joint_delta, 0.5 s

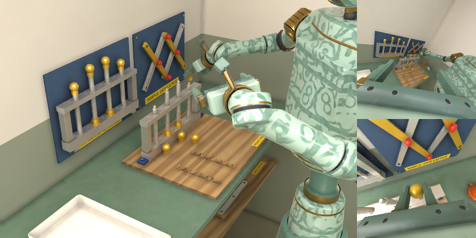R joints -39 55 31 112 37 -72 -94, 323 -642 275, 46 -58 -67, -78 -62 0, 31. L joints 69 48 -38 80 -71 98 -76, 484 203 620, -4 -98 -19, -98 0 20, 110. Torso joints 528. Base. Camera 806 1083 1057, -21 -84 -49, -97 25 0

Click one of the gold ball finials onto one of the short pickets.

R510505488486494510500490 B500500500
